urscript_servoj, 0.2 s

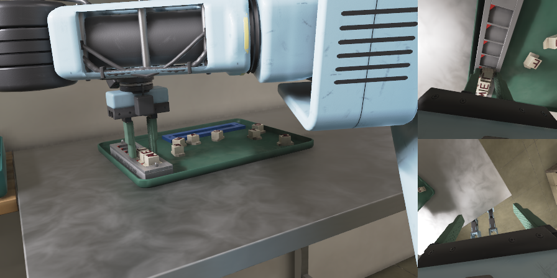R joints 153 38 -93 110 -58 98 -106, 406 -148 268, 0 0 -100, 0 -100 0, 110. L joints 129 91 -102 111 89 -89 -135, 392 508 45, 0 0 -100, 42 -91 0, 33. Torso joints 390. Base. Camera -366 417 263, 96 -5 -26, -7 -100 -5
servoj([2.6682, 0.6581, -1.6192, 1.9271, -1.0073, 1.7025, -1.8460]) # right
rq_move(0) # right
servoj([2.2457, 1.5837, -1.7745, 1.9366, 1.5558, -1.5494, -2.3518]) # left
rq_move(179) # left
set_torso([0.390])
set_base([0.000, 0.000, 0.0000])

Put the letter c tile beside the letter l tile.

servoj([2.2646, 1.5812, -1.7387, 1.9384, 1.5756, -1.6000, -2.3478]) # left
set_base([0.000, 0.000, 0.0001])
